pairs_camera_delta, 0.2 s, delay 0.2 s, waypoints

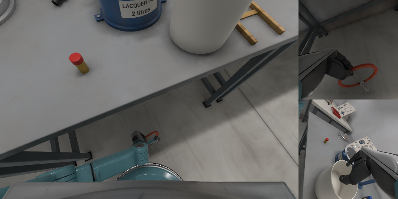R 129 -202 170, -9 26 96, -91 -41 2, 22, tips 15 20 124, 15 71 125, 6 44 74. L -29 222 770, 36 35 86, 70 51 -50, 1, tips 13 -40 124, 21 -55 124, 4 -57 125. Base. Head 0 68. Camera 1028, 0 -38 -93

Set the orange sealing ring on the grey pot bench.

R: position x=+50 y=+51 z=-10 rotation rx=+2.1 ry=-14.4 rz=-0.7 grip=-9 thumb thumb_x=+1 thumb_y=+10 thumb_z=-1 index index_x=+1 index_y=-9 index_z=-1 middle middle_x=+0 middle_y=+0 middle_z=+0 | L: position x=+9 y=-7 z=-10 rotation rx=-1.8 ry=-1.0 rz=+0.4 grip=-1 thumb thumb_x=+8 thumb_y=-28 thumb_z=-14 index index_x=-2 index_y=+14 index_z=-6 middle middle_x=+0 middle_y=+13 middle_z=-6 | base forward=+0 left=+0 turn_left=+0.0
